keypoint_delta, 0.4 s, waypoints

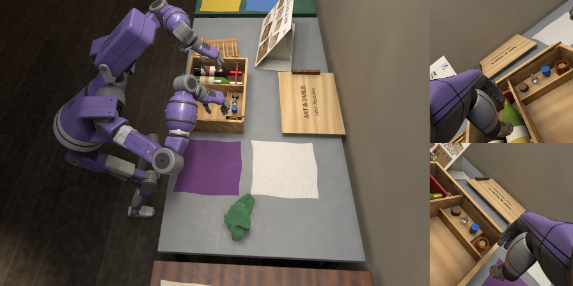R -40 1032 870, 3 100 0, 98 -3 21, 39, tips 15 20 124, 21 74 125, 4 74 125, -12 75 122. L -60 1032 1119, 3 100 0, -100 3 6, 40, tips 15 -19 124, 21 -74 125, 4 -74 125, -12 -75 122. Base. Camera 1202, -4 83 56, 100 4 0

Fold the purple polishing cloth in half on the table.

R499500499505499501496500499t500500500i500500500m500500500r500500500 L499500499505499500496499500t500500500i500500500m500500500r500500500 B476444474
